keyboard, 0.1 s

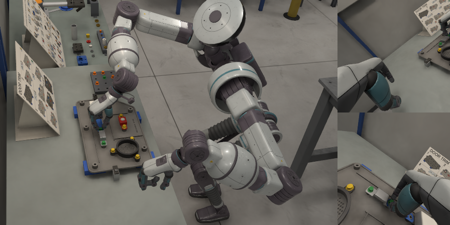R -183 1265 1392, 0 100 -1, -94 -1 -33, 2, tips 22 41 153, 24 72 155, 9 55 79. L 61 1153 971, -1 100 1, 99 1 12, 29, tips 22 -24 153, 22 -93 155, 9 -54 92. Base. Camera 1348, 6 64 77, 100 -10 0

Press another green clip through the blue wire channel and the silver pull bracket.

R> r2 z2 thumb 0 -1 0 index 0 1 0
